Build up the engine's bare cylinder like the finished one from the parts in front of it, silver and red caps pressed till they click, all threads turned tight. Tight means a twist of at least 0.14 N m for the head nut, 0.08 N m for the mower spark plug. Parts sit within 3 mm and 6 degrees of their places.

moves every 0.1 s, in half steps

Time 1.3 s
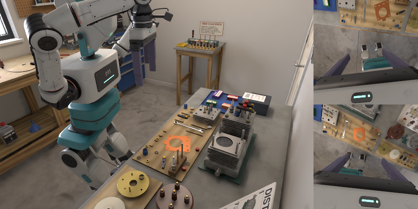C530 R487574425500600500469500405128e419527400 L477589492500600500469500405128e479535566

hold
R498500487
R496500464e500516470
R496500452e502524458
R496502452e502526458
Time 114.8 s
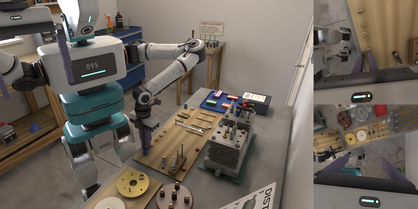C530 R427553363500600500417500445128e360512386 L480663430500600500579500439012e538565467

hold
hold
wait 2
L503478499500486500500
L512452496500468500500
L536434483500438500500e510462538
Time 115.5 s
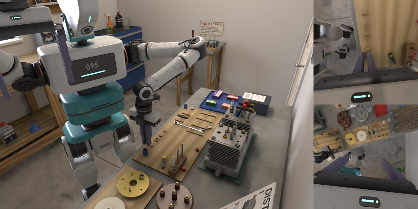C530 R427553363500600500417500445128e360512386 L482656429500600500589500453012e538562470

L563424472501410498500e512458549
L581424463500394500500e511466553
L591432458500390500500e507472545
L597438456501388498500
L599442455501388498500
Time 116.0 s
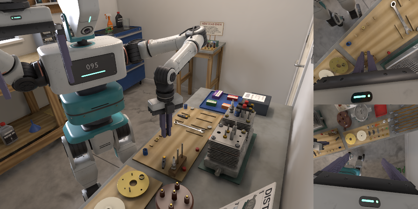C530 R427553363500600500417500445128e360512386 L506637418500600500586500552012e541554482

L600446453501390498500
L602450454501390498500e494480498
L604454454501388498500e491480488
L604456452499388497500e488482479
L605460451499390497500e486486467
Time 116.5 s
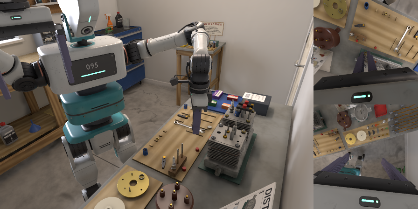C530 R427554363500600500417500445128e360512386 L534623405499600500496500600012e539549481

L607464449499390497500e483492458
L607472451501392498500e477498445
L602480454501398498500
L590494458499410497500
L577510464499422497500
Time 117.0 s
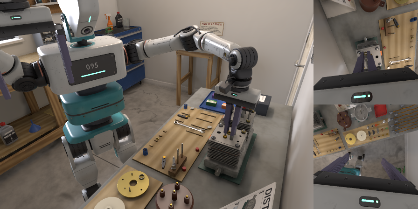C530 R427553363500600500417500445128e360512386 L560618393499600500417499555012e533550464

L556522475501440498500
L528534487501462496500
L510530495501480496500
L503514499
hold
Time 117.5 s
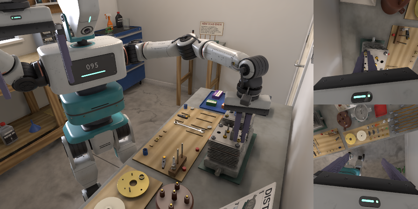C530 R427553363500600500417500445128e360512386 L566623390500600500405500532012e529556456

hold
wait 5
L500502500
L500504500
L500506500
L500508500
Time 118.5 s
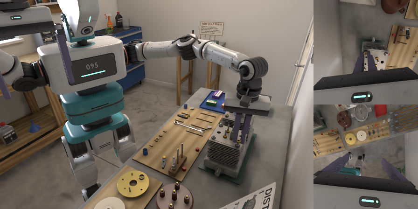C530 R427553363500600500417500445128e360512386 L566624390500600500405500532012e529557456

L500508500
L500508500
L500508500
L500508500
L500506500
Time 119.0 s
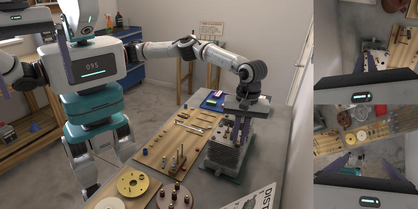C530 R427553363500600500417500445128e360512386 L566627390500600500405500532012e530558456

L500506500
hold
hold
hold
L500504500499532502500
L502504501499566502500
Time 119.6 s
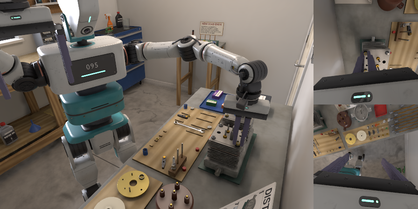C530 R427553363500600500417500445128e360512386 L566627390500600500412500547012e530558456

L502504501500590500500
L503504499500606500500
L501504498500614500500
L501504498500616500500
L501504498500616500500
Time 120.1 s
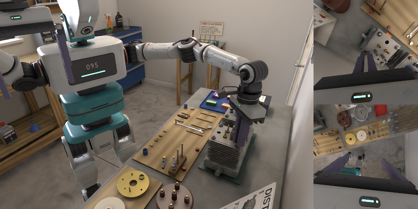C530 R427553363500600500417500445128e360512386 L566627390500600500493500600012e530560456

L501504498500616500500
L500502500500616500500
L500502500500616500500
L498502499500616500500
L498502499500614500500
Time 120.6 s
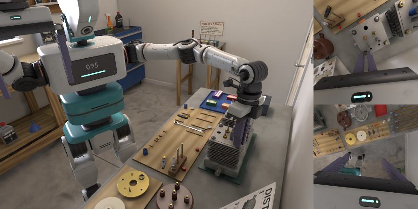C530 R427553363500600500417500445128e360512386 L566627389500600500585500552012e530561455

L498502499500614500500
L497502501500614500500
L499502502500614500500
L499502502500614500500e501496503
L499502502500614500500
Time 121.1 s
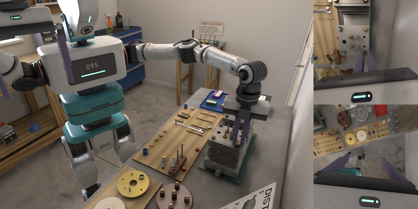C530 R427553363500600500417500445128e360512386 L565627389500600500586500449012e530561456

L499502502500614500500
L499500502500614500500
L499500502500614500500
L501500503500614500500
L501500503500616500500
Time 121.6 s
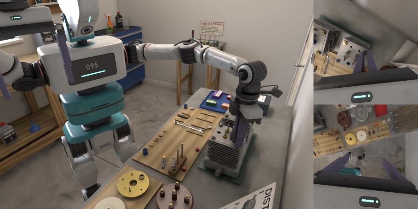C530 R427553363500600500417500445128e360512386 L565627390500600500495500400012e531562457

L501500503500616500500
L501500503500610500500
L501500503500590500500
L502500501500564500500
L502500501500534500500
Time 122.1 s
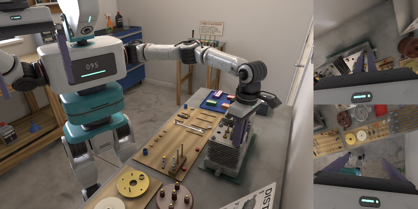C530 R427553363500600500417500445128e360512386 L565627390500600500424500435012e531562457

L502500501498512499500
hold
hold
L502500501500498500510
L502500501500498500509
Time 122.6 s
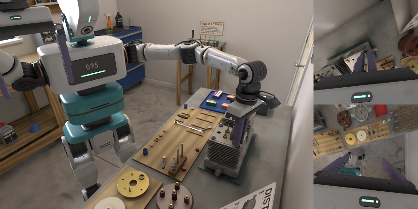C530 R427553363500600500417500445128e360512386 L565627390500600500422500437012e532562457

hold
hold
L500500500
hold
L498500499500496500500
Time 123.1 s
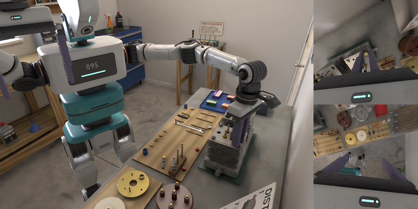C530 R427553363500600500417500445128e360512386 L565627390500600500423500436021e532562458

L498500499500470500500
L501500498500438500500
L501500498500412500500
L499500497500396500500
L499500497500388500500
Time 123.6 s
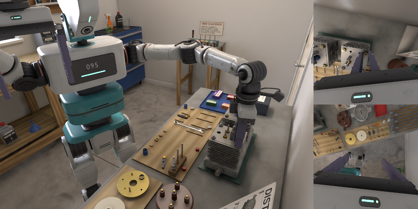C530 R427553363500600500417500445128e360512386 L565627390500600500485500401021e532562457

L499500497500386500500e496490494
L501500498500386500500
L501498498500386500500
L500500500499386502500
L502500501499386502500
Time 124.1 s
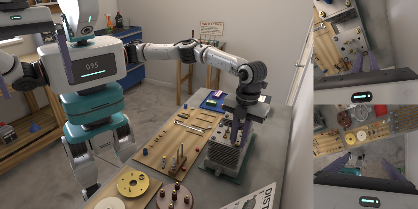C530 R427553363500600500417500445128e360512386 L565627389500600500580500440021e531561456

L502500501500386500500
L500500500500388500500
L502500501500388500500
L502500501500386500500
L500500500500386500500
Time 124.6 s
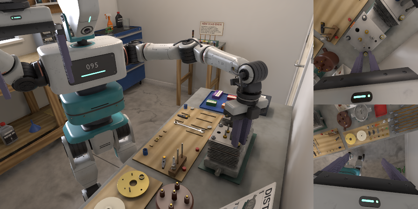C530 R427553363500600500417500445128e360512386 L566627389500600500591500542021e530561456

L500500500500386500500
L502500501500386500500
L500500500500386500500
L500500500500386500500
L499500502500388500500e499488497
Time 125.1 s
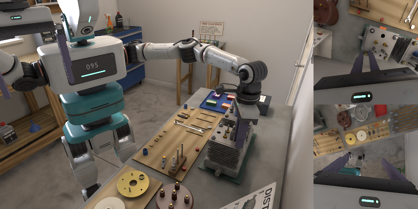C530 R427553363500600500417500445128e360512386 L566627390500600500506500600021e531560456

L499500502500388500500
L500500500500386500500
L500500500499386502500
L500500500500390500500
L500500500500410500500
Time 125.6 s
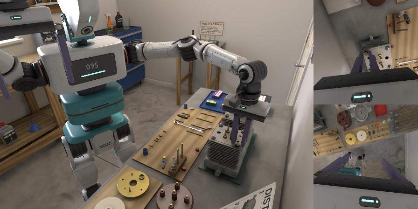C530 R427553363500600500417500445128e360512386 L566627390500600500417501555021e530558456

L498500499500436500479
L500500500500466500500
hold
hold
L500500500500504500500
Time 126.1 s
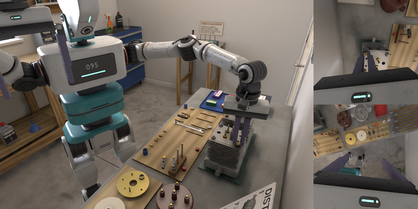C530 R427553363500600500417500445128e360512386 L566627390500600500407500536012e530558456

L500500500500530500500
L500500500500562500500
L500500500500590500500
L500500500500606500500
L500500500500612500500
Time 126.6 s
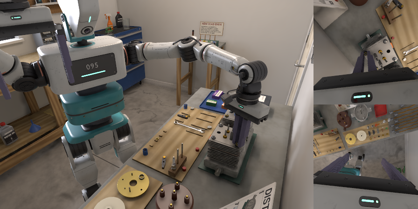C530 R427553363500600500417500445128e360512386 L566627390500600500455500590012e530559456

L500500500500614500500
L500500500500614500500
L500500500500614500500
L499500502500614500500
L499500502500614500500
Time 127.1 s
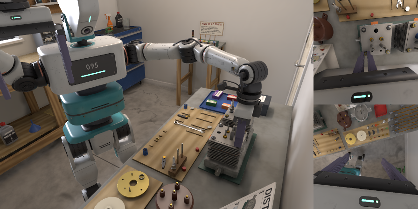C530 R427554363500600500417500445128e360512386 L566627389500600500558500581012e530560456

L499500502500616500500
L499500502500616500500
L499500502500614500500
L499500502500614500500
L501500503500614500500
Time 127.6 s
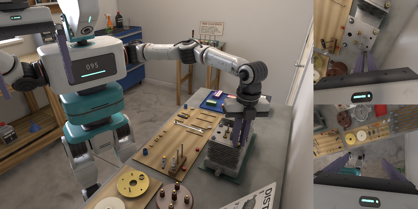C530 R427554363500600500417500445128e360512386 L566627389500600500599500486012e531561456

L501500503500614500500e500496506
L501500503498614499500
L501500503500614500500
L501500503500614500500
L501500503500614500500
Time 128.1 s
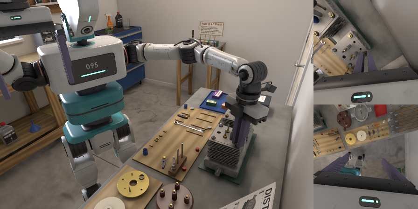C530 R427554363500600500417500445128e360512386 L565627390500600500534500406012e531561457

L502500501501614498500
L502500501501614498500
L502500501500614500500
L502500501500610500500
L502500501498590499500
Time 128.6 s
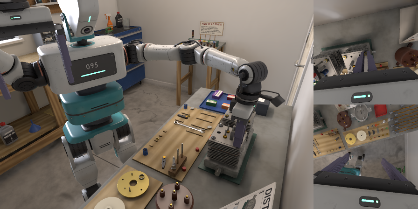C530 R427553363500600500417500445128e360512386 L565627390500600500436500423012e531563456

L502500501498564499500
L502500501500534500500
L502500501500512500500
hold
hold
L502500501500498500510
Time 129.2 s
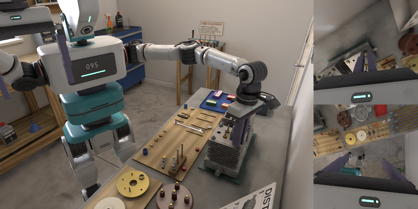C530 R427553363500600500417500445128e360512386 L566627390500600500420499440012e531563457

L502500501500498500509
hold
hold
L499500497500484500500
L499500497500454500500
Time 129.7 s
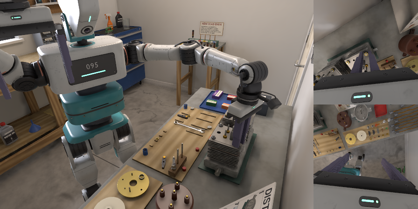C530 R427553363500600500417500445128e360512386 L566627390500600500423500436021e531563456

L498500499500424500500
L500500500500402500500
L500500500500390500500
L500500500500386500500e498490499
L500500500500386500500
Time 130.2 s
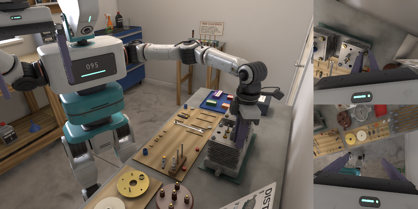C530 R427554363500600500417500445128e360512386 L566627390500600500503500400021e531562457

L500498500500386500500
L500500500500386500500
L500500500500386500500
L500500500499388502500
L500500500500388500500
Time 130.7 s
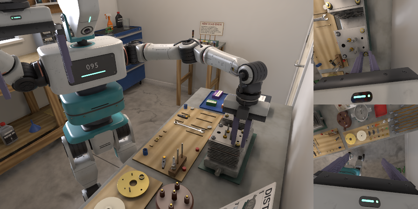C530 R427553363500600500417500445128e360512386 L566627390500600500590500455021e531561456

L500500500500386500500
L500500500500386500500
L500500500500386500500
L500500500500386500500
L500500500500386500500
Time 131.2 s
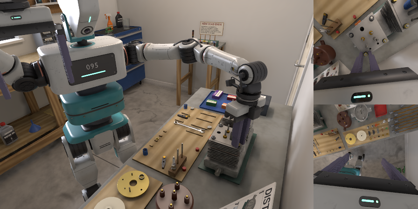C530 R427553363500600500417500445128e360512386 L566627390500600500581500558021e531561456

L500500500500386500500
L500500500500386500500
L500500500500388500500e497488497
L500500500500388500500
L500498500500386500500
